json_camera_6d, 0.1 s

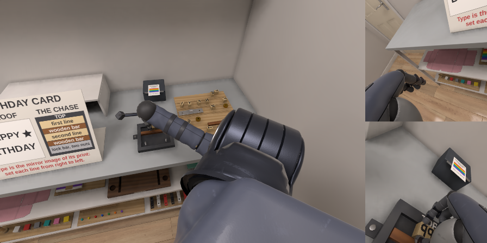R -153 18 811, 0 67 74, -16 -73 66, 11, tips 16 29 124, 16 64 126, 7 45 63, -10 43 56, -22 42 51. L -600 368 415, 0 67 75, 87 37 -33, 96, tips 15 12 123, 21 -106 124, 4 -106 125, -13 -107 122, -28 -104 102. Base. Head -60 48. Camera 654, 0 -67 -75
{"right": {"position": [-0.153, 0.018, 0.811], "rotation": [-0.988, 0.119, -0.103, -0.157, -0.735, 0.660], "gripper": 0.011, "thumb": [0.016, 0.029, 0.124], "index": [0.016, 0.064, 0.126], "middle": [0.007, 0.045, 0.063], "ring": [-0.010, 0.043, 0.056], "little": [-0.022, 0.042, 0.051]}, "left": {"position": [-0.600, 0.368, 0.415], "rotation": [0.495, -0.648, 0.579, 0.869, 0.369, -0.330], "gripper": 0.096, "thumb": [0.015, 0.012, 0.123], "index": [0.021, -0.106, 0.124], "middle": [0.004, -0.106, 0.125], "ring": [-0.013, -0.107, 0.122], "little": [-0.028, -0.104, 0.102]}, "base": [0.000, 0.000, 0.000], "head": [-1.053, 0.842]}

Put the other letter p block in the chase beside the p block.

{"right": {"position": [-0.152, 0.018, 0.813], "rotation": [-0.988, 0.119, -0.103, -0.157, -0.735, 0.659], "gripper": 0.000, "thumb": [0.017, 0.041, 0.121], "index": [0.017, 0.052, 0.122], "middle": [0.006, 0.045, 0.063], "ring": [-0.011, 0.043, 0.056], "little": [-0.022, 0.042, 0.051]}, "left": {"position": [-0.600, 0.368, 0.415], "rotation": [0.495, -0.648, 0.579, 0.869, 0.369, -0.329], "gripper": 0.096, "thumb": [0.015, 0.012, 0.123], "index": [0.021, -0.106, 0.124], "middle": [0.004, -0.106, 0.125], "ring": [-0.013, -0.107, 0.122], "little": [-0.028, -0.104, 0.102]}, "base": [0.000, 0.000, 0.000], "head": [-1.051, 0.842]}
